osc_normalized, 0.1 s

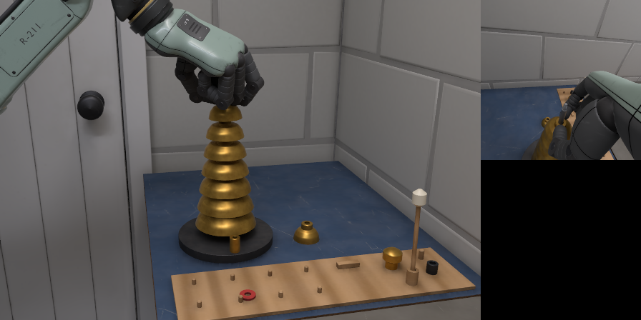R 593 -6 229, 24 34 -91, 82 -58 0, 4, tips 23 41 128, 24 73 131, 8 54 76, -13 52 67. Base. Camera 410 -749 400, 26 91 -32, 96 -27 0

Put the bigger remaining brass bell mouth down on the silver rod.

[-0.004, -0.007, 0.005, 0.000, 0.000, 0.000, 0.92, 0.000, 0.000, 0.000, 0.000, 0.000, 0.000, 0.000, 0.000, 0.000, 0.000, 0.000, 0.000, 0.000, 0.000, 0.000]
